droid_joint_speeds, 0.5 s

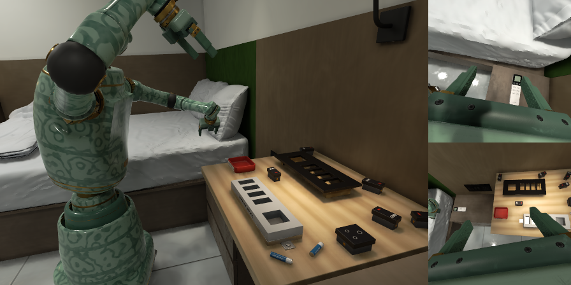R joints 137 61 -68 115 -116 110 0, 508 -240 746, 63 28 -72, 40 -92 0, 110. L joints 78 48 -74 94 117 -160 32, 531 403 325, -12 63 -77, 98 19 1, 85. Torso joints 169. Base. Camera 486 -977 718, 5 95 -31, 100 -7 -5

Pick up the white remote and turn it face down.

[0.00, 0.00, 0.00, 0.00, 0.00, 0.00, 0.00, 0.00, 0.00, 0.00, 0.00, 0.00, 0.00, 0.00, 0.00, 0.23, 0.000, 0.036, -0.036, -0.002]
